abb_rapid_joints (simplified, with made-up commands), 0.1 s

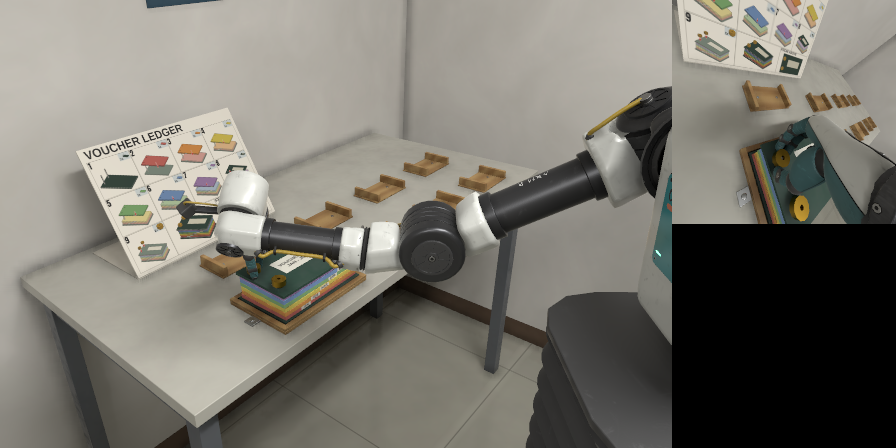R joints 56 6 43 -32 -90 79, 623 -399 90, -1 1 -100, 7 -100 -1, 22, tips 12 29 124, 25 65 125, 6 66 125, -10 41 58, -22 41 52. Torso joints 333. Base. Camera 403 518 651, 6 -89 -45, -100 -5 -2
MoveAbsJ [55.9,6.4,42.5,-32.4,-89.9,79.4], v10, fine, tool0;
g_MoveTo 22.0;
Set_thumb [11.8,28.6,123.6];
Set_index [25.0,65.0,124.7];
Set_middle [6.1,66.2,124.6];
Set_ring [-9.8,40.8,58.0];
Set_little [-21.8,41.0,51.9];
Set_torso [332.6];
Set_base [0.0,0.0,0.0];

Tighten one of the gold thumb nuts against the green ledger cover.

MoveAbsJ [48.1,8.5,57.9,-25.9,-85.1,59.7], v800, fine, tool0;
g_MoveTo 26.2;
Set_thumb [9.9,27.3,123.2];
Set_index [24.9,67.2,124.5];
Set_middle [6.2,69.3,124.5];
Set_ring [-9.9,40.9,58.4];
Set_little [-21.3,40.6,52.4];
Set_base [0.1,0.0,0.0];
